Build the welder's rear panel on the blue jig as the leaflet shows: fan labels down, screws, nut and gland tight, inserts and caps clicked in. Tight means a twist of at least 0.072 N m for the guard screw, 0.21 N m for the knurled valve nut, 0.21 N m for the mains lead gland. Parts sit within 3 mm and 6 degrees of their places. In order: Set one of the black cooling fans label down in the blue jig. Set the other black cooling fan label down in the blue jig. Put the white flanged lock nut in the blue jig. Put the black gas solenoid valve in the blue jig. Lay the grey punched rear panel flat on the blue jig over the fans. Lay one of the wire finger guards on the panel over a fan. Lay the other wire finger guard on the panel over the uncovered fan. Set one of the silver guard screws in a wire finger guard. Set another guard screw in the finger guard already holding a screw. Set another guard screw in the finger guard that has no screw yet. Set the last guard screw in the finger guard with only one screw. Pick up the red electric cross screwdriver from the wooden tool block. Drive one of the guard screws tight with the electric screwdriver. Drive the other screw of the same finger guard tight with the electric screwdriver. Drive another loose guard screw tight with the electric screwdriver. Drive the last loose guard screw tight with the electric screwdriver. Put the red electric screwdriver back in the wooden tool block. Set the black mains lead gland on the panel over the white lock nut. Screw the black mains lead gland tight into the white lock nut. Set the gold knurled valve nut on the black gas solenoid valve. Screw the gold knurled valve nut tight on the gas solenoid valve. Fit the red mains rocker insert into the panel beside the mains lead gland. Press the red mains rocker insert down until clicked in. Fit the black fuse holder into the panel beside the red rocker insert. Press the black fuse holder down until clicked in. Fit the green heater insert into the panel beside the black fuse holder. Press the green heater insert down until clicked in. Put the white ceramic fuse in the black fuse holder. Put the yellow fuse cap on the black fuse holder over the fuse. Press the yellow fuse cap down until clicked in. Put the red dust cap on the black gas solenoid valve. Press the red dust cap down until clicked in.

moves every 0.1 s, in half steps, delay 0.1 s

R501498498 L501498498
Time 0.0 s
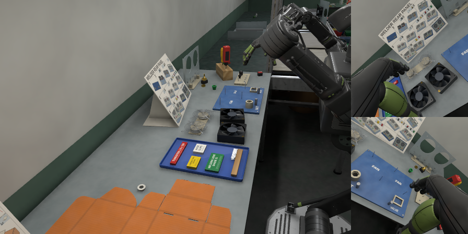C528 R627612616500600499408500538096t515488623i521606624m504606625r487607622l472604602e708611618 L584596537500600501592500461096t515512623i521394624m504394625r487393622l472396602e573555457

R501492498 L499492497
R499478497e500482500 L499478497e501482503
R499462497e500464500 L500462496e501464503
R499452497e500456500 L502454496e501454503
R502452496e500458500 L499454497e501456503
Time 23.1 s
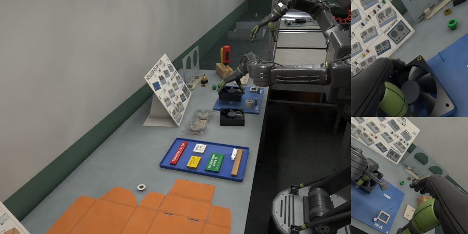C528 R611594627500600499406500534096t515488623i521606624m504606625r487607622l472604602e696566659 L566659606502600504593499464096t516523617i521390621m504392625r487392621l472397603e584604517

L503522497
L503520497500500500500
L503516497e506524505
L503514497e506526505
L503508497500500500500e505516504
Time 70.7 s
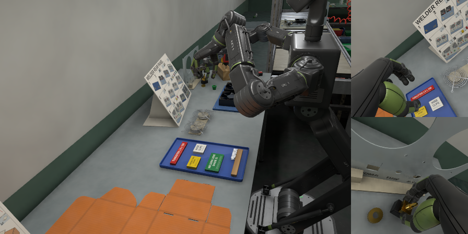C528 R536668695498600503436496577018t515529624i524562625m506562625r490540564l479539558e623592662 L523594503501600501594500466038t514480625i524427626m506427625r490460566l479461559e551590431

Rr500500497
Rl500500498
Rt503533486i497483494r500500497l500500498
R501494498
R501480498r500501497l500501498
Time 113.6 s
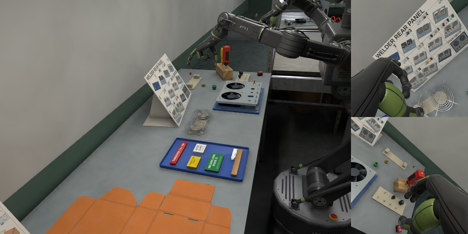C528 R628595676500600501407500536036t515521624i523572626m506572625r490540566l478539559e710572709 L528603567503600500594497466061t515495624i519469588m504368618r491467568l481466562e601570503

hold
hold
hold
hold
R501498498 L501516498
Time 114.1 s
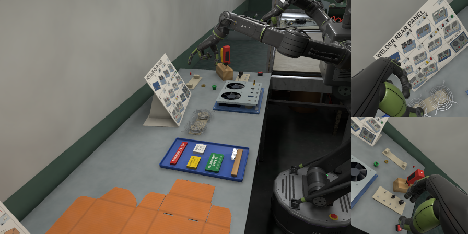C528 R629594675500600501407499536036t515521624i523572626m506572625r490540566l478539559e711572709 L529603567502600500594498466061t515495624i519469588m504368618r491467568l481466562e602570502

L503536497
L503560497
L503576499
L501588498
L498588499e497530492
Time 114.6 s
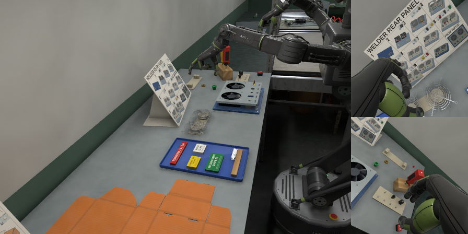C528 R629594675500600501407499536036t515521624i523572626m506572625r490540566l478539559e711572709 L529617567502600500594498466061t515495624i519469588m504368618r491467568l481466562e601575500

L500588500
L503588499
L503588499
L501588498497500501500
L500586500e494532508
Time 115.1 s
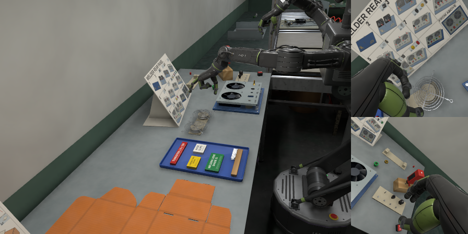C528 R629594675500600501407499536036t515521624i523572626m506572625r490540566l478539559e711572709 L529642567502600500594498466061t515495624i519469588m504368618r491467568l481466562e600585499

L500580500e492530512
L501564498e493528510
L501544498e498520505
L503520499
L503506499
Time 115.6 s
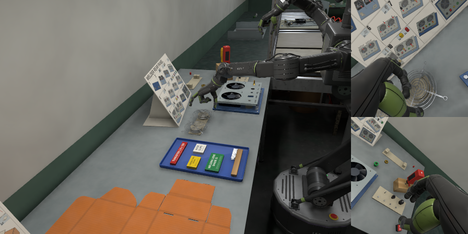C528 R629594675500600501407499536036t515521624i523572626m506572625r490540566l478539559e711571709 L528659567502600499594497466061t515495624i519469588m504368618r491467568l481466562e598592501

hold
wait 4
L502496501
hold
hold
hold
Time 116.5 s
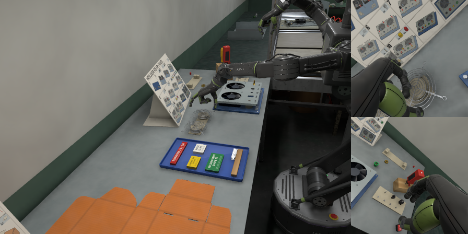C528 R629594675500600501407499536036t515521624i523572626m506572625r490540566l478539559e711572709 L528659568502600499594498466061t515495624i519469588m504368618r491467568l481466562e598592501

L501510498500502500500
L501524498
L503536499502502501500
L503540499502504501500
L502534496
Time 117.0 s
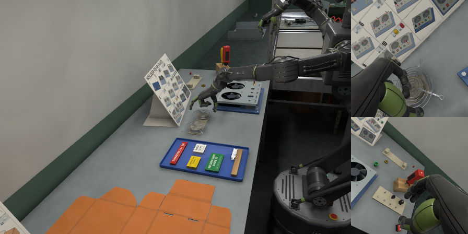C528 R629594675500600501407499536036t515521624i523572626m506572625r490540566l478539559e711572709 L528665568502600500594498465061t515495624i519469588m504368618r491467568l481466562e598595501

L503526497
L503514499
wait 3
Lm500503501
hold
Lm499503501
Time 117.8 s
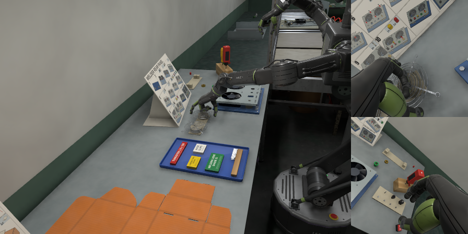C528 R629594675500600501407499536036t515521624i523572626m506572625r490540566l478539559e711572709 L528670568502600500593498464060t515495624i519469588m504370619r491467568l481466562e598598502

Lm499503501
Lm500503501
Lm500503501
Lm500503501
Lm500503501
Lm500503501
Lm500503501
Lt501498500
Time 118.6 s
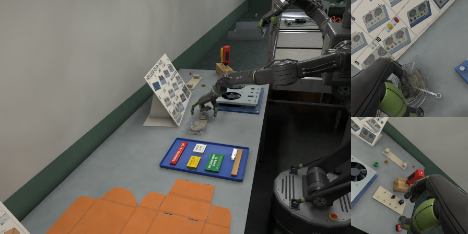C528 R629594675500600501407499536036t515521624i523572626m506572625r490540566l478539559e711572709 L528670567502600500593498464058t515495624i519469588m504376621r491467568l481466562e598598502

hold
L501496498
L501490498t500498500
L501482498t499498500
L503478499
